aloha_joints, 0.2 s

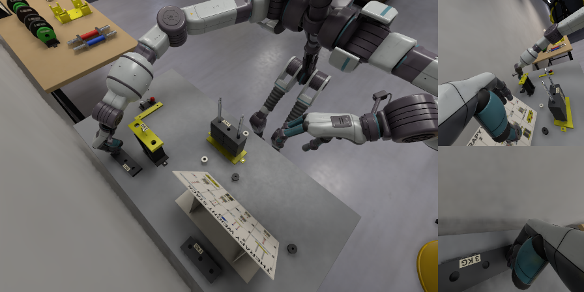R joints 114 29 -111 47 81 -61 67, 980 -342 28, -18 15 -97, 74 -63 -24, 0, tips 30 53 100, 26 58 153, 8 55 93. L joints 150 82 -108 123 114 -46 -15, 603 264 384, 18 -25 -95, -58 75 -31, 66, tips 22 -15 153, 30 -101 154, 5 -102 155. Torso joints 435. Base. Camera 985 303 881, -38 -33 -87, -70 72 3
[2.616, 1.426, -1.888, 2.149, 1.997, -0.797, -0.261, 0.56, 0.022, -0.015, 0.153, 0.030, -0.101, 0.154, 0.005, -0.102, 0.155, 1.997, 0.499, -1.936, 0.829, 1.416, -1.063, 1.165, 0.00, 0.030, 0.053, 0.100, 0.026, 0.058, 0.153, 0.008, 0.055, 0.093, 0.435, 0.000, 0.000, 0.000]

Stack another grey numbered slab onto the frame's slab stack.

[2.616, 1.422, -1.889, 2.148, 1.995, -0.796, -0.257, 0.56, 0.022, -0.014, 0.154, 0.030, -0.101, 0.155, 0.005, -0.101, 0.154, 1.992, 0.518, -1.945, 0.792, 1.441, -1.043, 1.110, 0.00, 0.030, 0.054, 0.100, 0.024, 0.067, 0.156, 0.008, 0.055, 0.093, 0.435, 0.000, 0.000, 0.000]
